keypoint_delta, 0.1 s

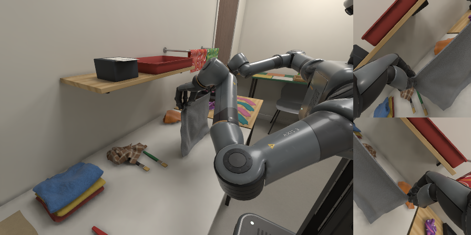R 206 263 923, -15 98 10, -94 -17 30, 0, tips 14 43 123, 24 51 125, 6 49 123, -13 47 121. L 43 262 666, -15 98 9, 68 17 -71, 0, tips 16 -40 123, 24 -51 125, 6 -50 125, -13 -48 121. Base. Camera 1317, 1 43 90, 100 -2 0

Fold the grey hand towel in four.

R479517514501500498501500498t509538477i498473486m500490494r499501500 L477516513503500499503501499t507460476i498528485m500513493r500500500 B500500500
